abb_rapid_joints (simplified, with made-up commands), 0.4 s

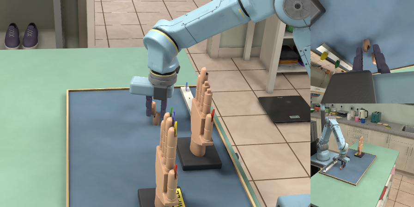R joints 24 24 -8 102 -13 64 -125, 474 -244 45, 0 1 -100, 96 -28 -1, 24. Torso joints 407. Camera 676 782 688, -15 -85 -51, -99 15 5
MoveAbsJ [24.5,23.6,-8.1,102.4,-13.1,64.1,-125.5], v10, fine, tool0;
g_MoveTo 24.0;
Set_torso [407.0];

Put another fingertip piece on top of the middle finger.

MoveAbsJ [24.7,24.6,-7.8,103.3,-12.2,61.6,-125.1], v40, fine, tool0;
